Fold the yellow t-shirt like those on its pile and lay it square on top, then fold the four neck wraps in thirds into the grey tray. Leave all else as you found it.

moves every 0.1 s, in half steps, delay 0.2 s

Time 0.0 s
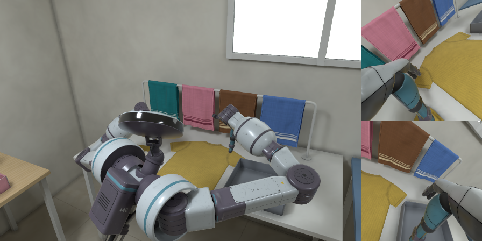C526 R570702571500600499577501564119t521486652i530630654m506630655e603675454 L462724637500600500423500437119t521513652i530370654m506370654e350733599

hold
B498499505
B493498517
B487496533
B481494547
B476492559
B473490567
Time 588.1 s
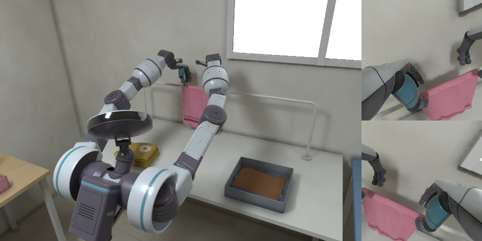C526 R545656687487597520546488588040t521528653i530588654m506588654e530651548 L505656708524597500454512412040t521472653i530412655m506411655e405649609

R494526504496500502500 L494528506496500502500
R494522502498500502500 L496522504496500502500
R498518502498500502500 L496516502
R500512500 L500510500
R498504500
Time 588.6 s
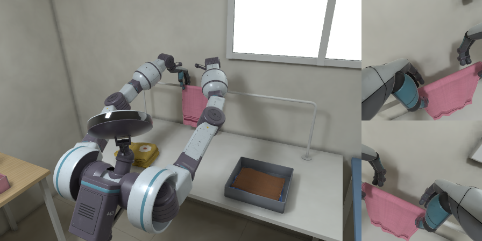C526 R543663688486598516546492588040t521528653i530588654m506588654e530654549 L503663710522598497453508412040t521472653i530412655m506411655e405652610

hold
hold
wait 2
Rt500503500i500497500m500497500 Lt500496500i500505500m500504500
Rt500505500i500496500m500496500 Lt500495500i500506500m500505500
Ri500496500m500496500 Lt500495500i500506500m500505500
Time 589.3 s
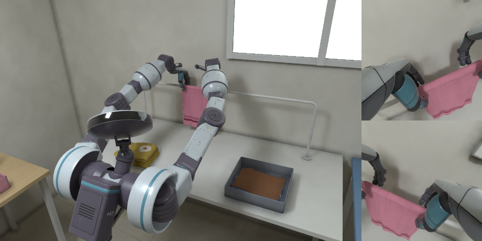C526 R543665688485598516546493588039t521528653i530588654m506588654e529654549 L503664709522598497453507412040t521472653i529412655m506412655e405653610

Rt500504500i500496500m500496500 Lt500496500i500507500m500505500
Rt500504500i500496500m500496500 Lt500496500i500506500m500505500
Ri500496500m500496500 Lt500496500i500507500m500505500
Rt500504500i500496500m500496500 Lt500496500i500507500m500505500
Rt500504500i500496500m500496500 Lt500496500i500507499m500505500
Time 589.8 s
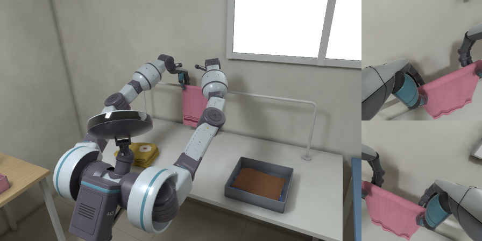C526 R543665688485598516546493588027t521534653i530582654m506582654e529654549 L503664709522598497453507412025t521466653i529422655m506419655e405653610

Rt500504500i500496500m500496500 Lt500496500i500508499m500505500
Rt500504500i500496500m500496500 Lt500496500i500509499m500505500
Rt500504500i500496500m500496500 Lt500495500i500503499m500505500
Rt500504500i500495500m500496500 L498498498t500495500m500506500
Rt500505500i500495500m500496500 Lt500494500m500506500
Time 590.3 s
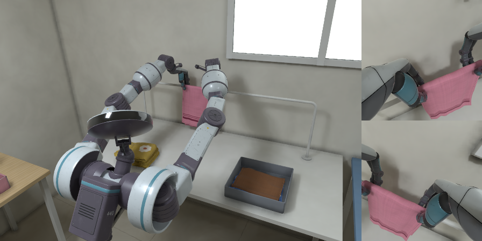C526 R543665689485598516546493588014t521540653i530576655m506575654e529654549 L503664710522598497453507412012t522460653i530427656m506428655e405653610

Rt500506500i500493500m500495500 Lt500493500m500507499
Rt500502499i500498499m500494499 Lt500498499m500508498
Rm500493499 Lt500494498i500506499m501505498
Rt500508498i499492498m500497499 Lt501489497i500509498m501506497
Rt501513497i499490498m500497498 Lt501485496i500510497m501507496
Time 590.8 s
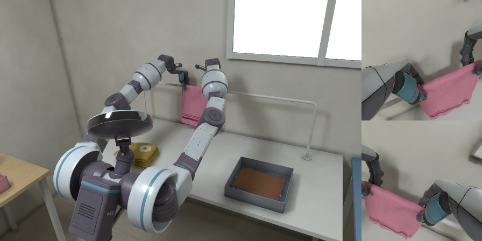C526 R543665689485598516546493588012t521541654i530575656m506572656e529654549 L503665710522598497453507412010t521458654i530426656m505431657e405653610

Rt501516496i500488497m501496497 Lt501484496i500511497
Ri500488496
Lt501488497i499509497m500506497
hold
hold
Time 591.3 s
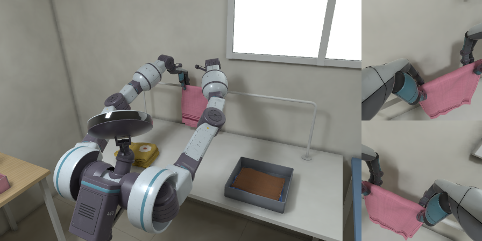C526 R543665689485598516546493588010t521542654i530573656m506572655e529655549 L503665710522598496453507412008t522457654i530427656m506431656e404653610

Li500509497
hold
Lt501486496i500510497m501507497
Lt501490497i500508497m501506497
Lt501491498i500507498m501505498
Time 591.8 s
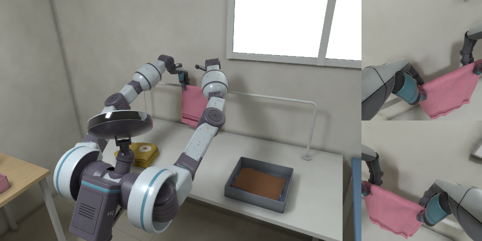C526 R543665689485598516546493588010t521542654i530573656m506572655e529655549 L503665710522598496453507412008t521458654i530427656m505432656e404653610

Lt501490497
Lt500491498
hold
hold
hold
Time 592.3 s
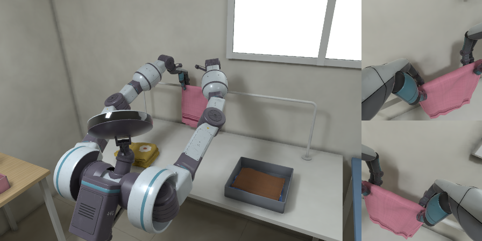C526 R543665689485598516546493588010t521542654i530573656m506572655e529655549 L503665710522598496453507412008t521458654i530427656m506432656e404653610

hold
R498494498 L498492498
R498492496 L496492496
L496492496
Lt501489497i499508497m500506497
Lt501488497i499509497
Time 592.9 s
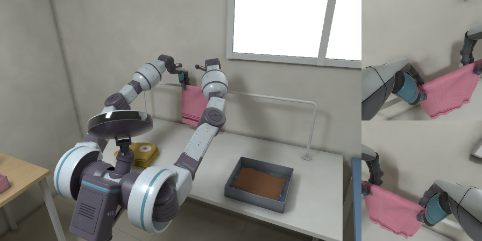C526 R543665689485598516546493588010t521542654i530573656m506571655e530655549 L503665710522598496453507412008t521458654i530427656m506431656e404653610

Lt501487496m500507497
Lt501486496i500510497
Lt501485496i500511497
Li500511496
R498490496 L496488496
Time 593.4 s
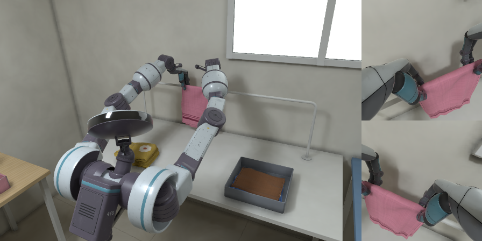C526 R543665689485598516546493588010t521542654i530573656m506571655e530655549 L503665710522598496453507412008t521457654i530427656m505432656e404653611

R498488496 L496486496
R498486496 L496484496
R496484496 L496482496m501507496
R496482496 L496480496
R496480494 L496478496t501484495
R496480494 L496478494
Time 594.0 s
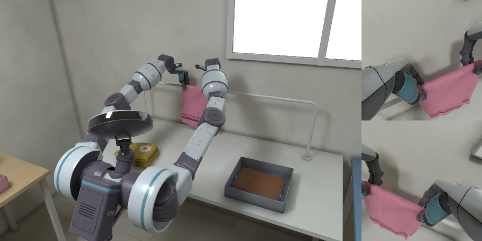C526 R543665689485598515546493588011t521541654i530573656m506571655e529654549 L503664710521598496453507412008t521458654i530427656m505432656e404652610

R496478494 L496476494
hold
R496480492 L496476492500500500500
R496480492 Lm501509496
L496480492
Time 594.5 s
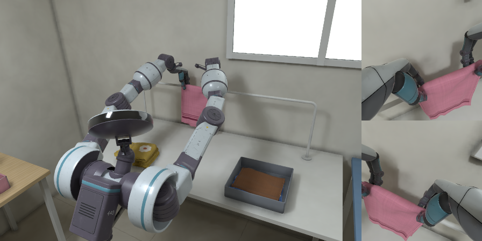C526 R543664689485598515546493588014t520538655i530573655m506572655e528653550 L503663710522598496453507412012t520460655i530427655m505430657e405652610

R498484492 L494482494
R498490494 L496486494
R498498496t502514497i500493498m500493498
Rt501503499i500498499m500496498 Lt501491498
R500510502t501504499m500495498 L500514502t501496499i500502500m500510496
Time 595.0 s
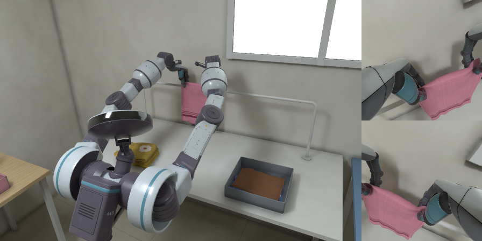C526 R542660688485598516546492588001t521549652i530567654m506573655e527651550 L503659709522597497453508412002t521452653i530433654m506427658e407650609

R500508500 Lm500508497
R500506500t501503499 L498510498
Rt501504499
R500504500t501505498i500496499 L498510500
Rt501506498m500495498 L498508500
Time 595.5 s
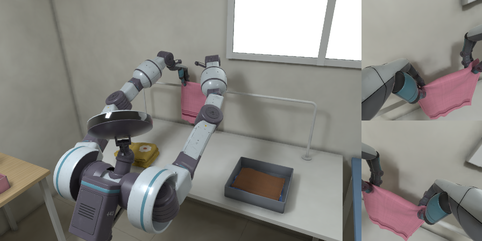C526 R542659688485598516546492588000t521549652i530567654m506572655e526651550 L503658709522597497453508412000t521451653i530432654m505430657e407649609

Rt501507498i499495499
R500502498
L498508498t501495498i499504498
R500502500i500495498m500495498 Lt501494498m501507497
R500500500t502508497 L498506500t501493498i500505498m501508497
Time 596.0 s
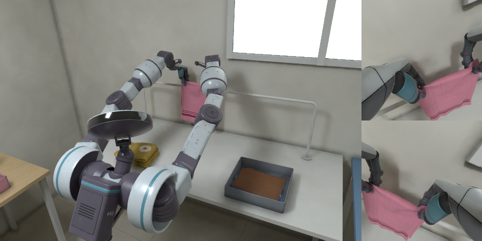C526 R542659688485598516546493588000t521549652i530567654m506572655e526650550 L503658709522597497453508412000t521451653i530432655m505431656e407649609

Lt501492498
R500500498 L500506498t501491497i500506498m500508496
R500500498t501508498 L500506498t501495499i499504499m500507497
R500498498 Lt500497499i499503499m500506497
L498506498
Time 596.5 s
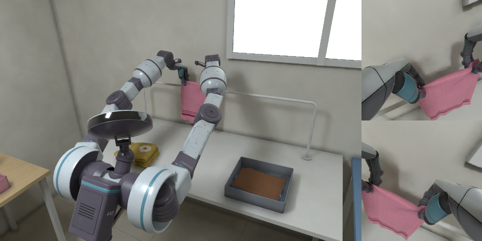C526 R542659688485598516546493588000t521549652i530567654m506571654e525650550 L503657710522597497453508412000t521450653i530432654m506432656e408649608

R500498498 L498504498t501496499
R500498498
R500496498 L500506500
hold
R498498500 L498504500
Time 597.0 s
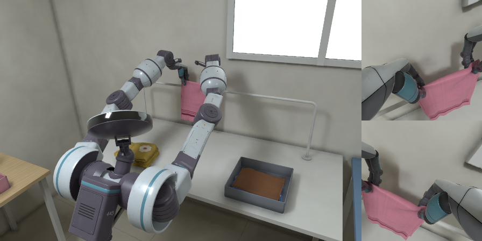C526 R542659688485598516546493588000t521550652i530567654m506570654e525650550 L503657709522598497453507412000t521451653i529431654m505433655e408648608

R498498500
R500496500 L498502500
R500496500m500497499
L500500500i500504499
R498498500i500494498 Lt501495498
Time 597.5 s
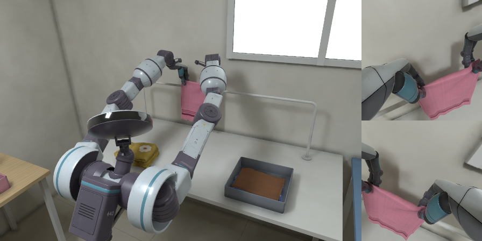C526 R543658688485598516546493588000t521550652i530567654m506569654e524649550 L503657709522598496453507412000t521451653i529431654m505434655e409648608

R500498500 L500500500
R500496500 L500498500t500497499i500503499
L500496500
R500496500
R500496500 L500496498
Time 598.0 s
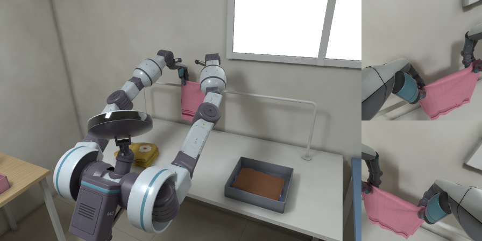C526 R542657688485598516546493588000t521550652i530567654m506568653e524648551 L503657709521598496453507412000t521451653i530432655m506435655e409648608

R500496500 L500496500
R500498500 L500496500
hold
hold
hold
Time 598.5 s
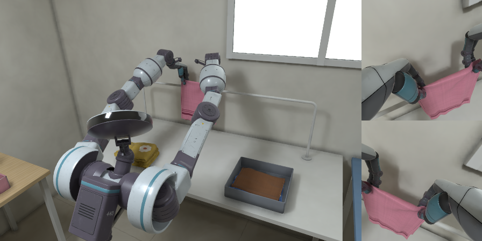C526 R542656688485598516546493588000t521550652i530567654m506568653e523647551 L503656709522598496453507412000t521452653i530432654m506435654e410647608

hold
hold
R500502500 L500502500
R502502502 L502504502
R502502502
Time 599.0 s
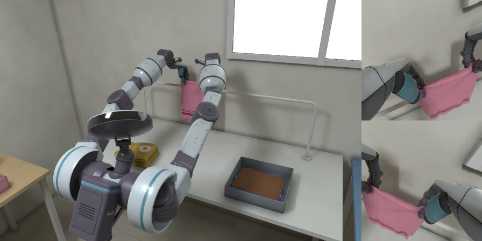C526 R542656688485598516546493588000t521550652i530567654m506568653e523647551 L503656709521598496453507412000t521452653i530432654m506435654e410647608

hold
hold
hold
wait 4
R498500496502500498500 L498500496502500498500e476500507
R496500494504500498500e547516479 L496500494506500496500
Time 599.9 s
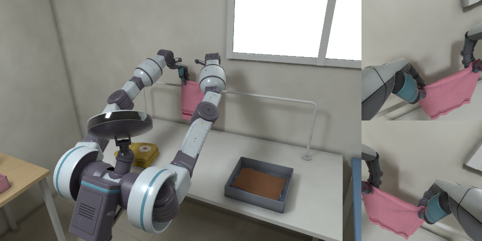C526 R543657688485598516546493588000t521550652i530567654m506568653e522647551 L503656710521598496453507412000t521452653i530432654m506435654e410647607

R497500490508500496500 L492500492508500496500t501496499i500503499
R493498486510500495500 L491500485510500495500
R491504481512500493500 L489504481512500493500
R489500481516500493500 L487504479515500491500
R487502479518500493500 L487504479517500489500t500494499i500504499
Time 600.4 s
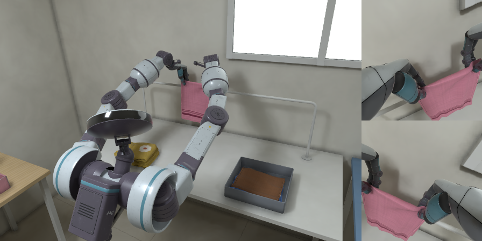C526 R542657686489597521546486588000t521550652i530567654m506568653e535652546 L502656708524597502454514412000t522452653i530432654m506435654e398649611

R489502477518498493500 L487504479517500489500t500496499i500503499
R489506477519498491500 L489508477519500489500t500495498i500504498
R489510477521500489500e553530459 L489512477521502489500t500495499i500504499
R487520479521500489500e551532459 L487518477521502487500t501494498m500503499e428528504
R489524479521500489500 L487524479521500487500t501493498i499505499
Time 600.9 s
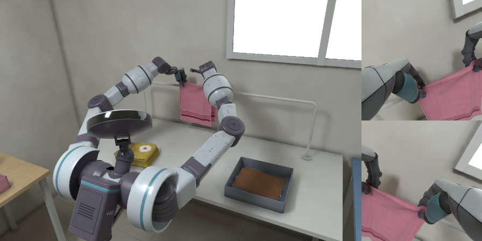C526 R539657682497593537544468584000t521550652i530567654m506568653e552662535 L499657703532593519456532416000t521451653i530432654m506435654e377656614

R489526481523498489500 L489526481521500487500t501492498i499506498m501504499
R491530483523498489500 L493530484521502487500t501491497m501504498
R495532490521500489500 L495530490521502489500t501489497i500507497m501505498
R496530496519500491500 L496532496519500489500m500505498
R498530498517500491500 L498530498519500489500
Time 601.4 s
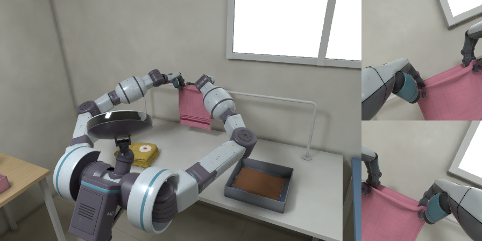C526 R537663677507583556539446575000t521550652i530567654m506568653e564673525 L497663698543583537461553425000t521452653i530432655m506436655e361665614

R500530498517500491500e515536481 L498530500517500491500
R498530498517500491500 L500530500516500493500
R500530498517500491500 L500530500516500493500
R500528500514500493500 L500528500514500493500e486538497
R500524500510500495500 L500524500510500493500
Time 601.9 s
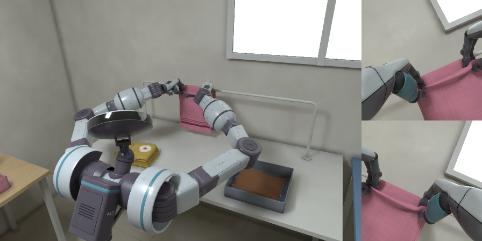C526 R536670676514571569534431564000t521550652i530567654m506568653e568683521 L496670697549571550466569436000t521451653i530433654m506436655e354677614

R500516500508498496500 L500516498508500494500t501491497i500506498
R500512500506498496500 L500514498506500496500t501492497i500505498m501504498
R500506498504500498500 Lt500495498i500503499m500503498
hold
Lm500503499
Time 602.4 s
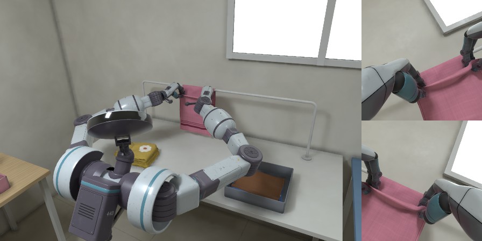C526 R536675676516563576530424557000t521550652i530567654m506568653e569691519 L496675697553563556470576443000t521451653i530433654m506436655e352685613

Li499503499
hold
hold
hold
hold
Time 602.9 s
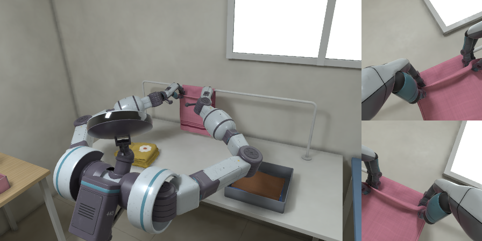C526 R536675676516563576530423557000t521550652i530567654m506568653e569692519 L496675697553563556470576443000t521452653i530432654m506436655e352686613

hold
L498502498
L498506494t500499500i500499500m500498500
L498506494t500509500i500490500m500488500
L498504494t500518500i500482500m500480500
L498502494t500518500i500484500m500484499
L498502494i500490500m500487500
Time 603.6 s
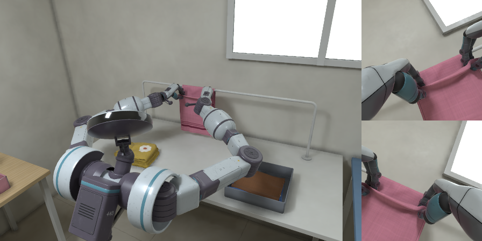C526 R536675676516563576530423557000t521550652i530567654m506568653e569692519 L496676696553563557470576443002t521453653i530430654m506433655e352686613

L498502496
L498502496
hold
L498498498
L498494498494500504500
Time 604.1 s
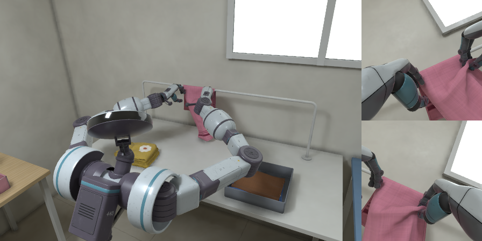C526 R536675676516563576530423557000t521550652i530567654m506568653e569692519 L496677695553563556470576443038t521471653i530413654m506413655e351687613

L498490498490500505500
L500482500488500507500
R500500500 L500476500486500507500e504450500
L500470498486500507500
L500466498486500507500
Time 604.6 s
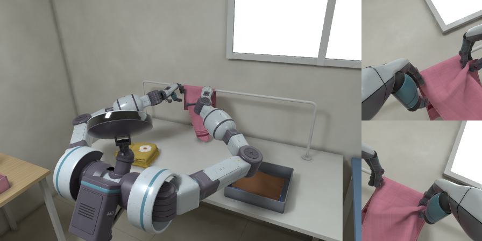C526 R536675676516563576530423557000t521550652i530567654m506568653e569692519 L495675694551568552468572438038t521471653i530413654m506413655e351682613

L500468500485500509500
L502468500485500509500
L502470504483500509500
L504470506483500509500
L505468510483500509500
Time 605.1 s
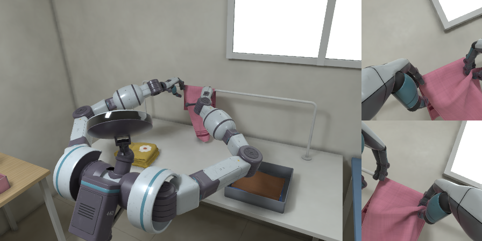C526 R536675676516563576530423557000t521550652i530567654m506568653e569692519 L495667694546578543463560429038t521471653i530413654m506412655e355670613

L507468512481500509500e540456498
L509466517481500509500e548456501
L511468521481500511500e554462499
L513472523481500509500e560464500
L513482523483500509500
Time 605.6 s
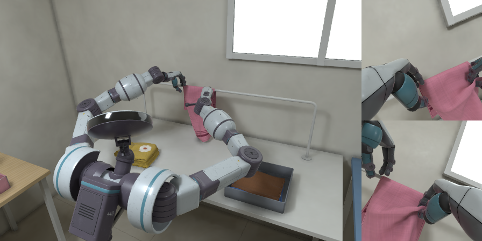C526 R536676676516563576530424557000t521550652i530567654m506568653e569692519 L496659697539588528458544421038t521471653i530413654m506412655e364660614

L513488523485500509500
L511494521485500509500
L511496521485498509500
L511498523488498507500
L513500523488500507500
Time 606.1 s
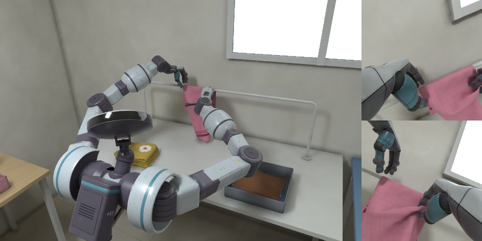C526 R536676676516563576530423557000t521550652i530567654m506568653e569692519 L499655701532594515455528415038t521471653i530413654m506412655e380653613

L513502525488500507500
L515502525488500507500
L513504523490498507500
R500500500 L509502511494498506500
hold
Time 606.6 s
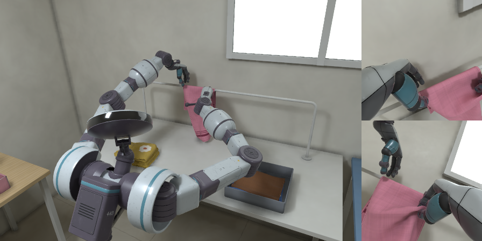C526 R536675676516563576530423557000t521550652i530567654m506568653e569692519 L502655707525597502453514413038t521471653i530413654m506412655e400648610

hold
L496500502
hold
hold
L502502500
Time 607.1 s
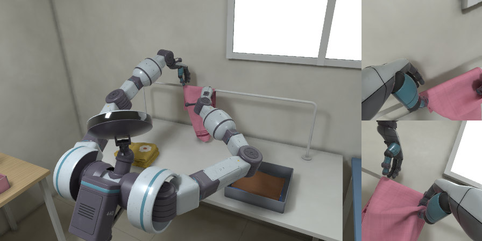C526 R536675676516563576530423557000t521550652i530567654m506568653e569692519 L503656709522597498454508412038t521471653i530413654m506412655e408646608

L502502502
hold
hold
hold
hold
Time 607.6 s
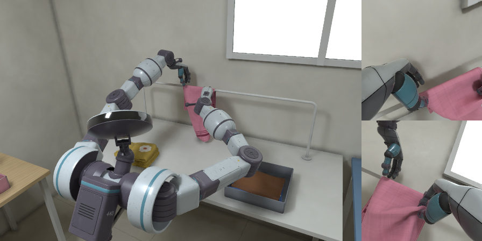C526 R536675676516563576530423557000t521550652i530567654m506568653e569692519 L504656709522598498454508412038t521471653i530413654m506412655e408647608

hold
hold
hold
hold
hold
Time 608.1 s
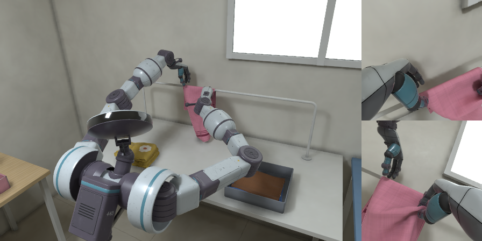C526 R536675676516563576530423557000t521550652i530567654m506568653e569692519 L504656709522597498454509412038t521471653i530413654m506412655e408647608

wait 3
L500506500
L500512500
L500520500
L500522500498500500500
L500524500
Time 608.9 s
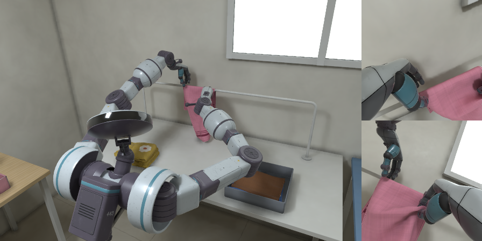C526 R536675676516563576530423557000t521550652i530567654m506568653e569692519 L504658709522598498454509412038t521471653i530413654m506412655e407647608

L502524500
L500522500
L500516500498500502500
hold
hold
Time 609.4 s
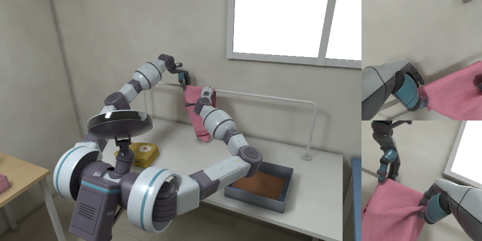C526 R536676676516563576530424557000t521550652i530567654m506568653e569692519 L504664709522598497454508412038t521471653i530413654m506412655e404651610

hold
hold
hold
hold
L498500500
hold
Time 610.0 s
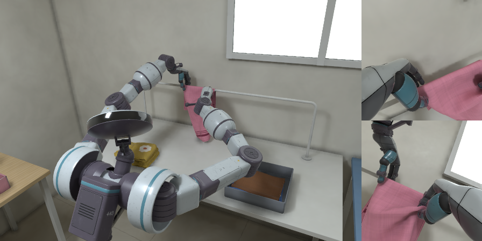C526 R536675676516563576530423557000t521550652i530567654m506568653e569692519 L504664709521598496454507412038t521471653i530413654m506412655e405651610

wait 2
L500500500
hold
Lt500497500i500502500m500503500
Lt500495500i500504500m500506500
Lt500495500i500504500
Lt500496500i500504500m500506500
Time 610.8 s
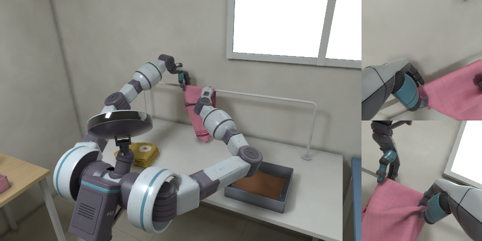C526 R536676676516563576530423557000t521550652i530567654m506568653e569692519 L503664709521598496454507412037t521471653i530414654m506413655e405651610

Lt500496500i500504500m500506500
Li500504500m500506500
Lt500496500i500504500m500506500
Lt500496500i500504500m500506500
Lt500496500i500504500m500506500
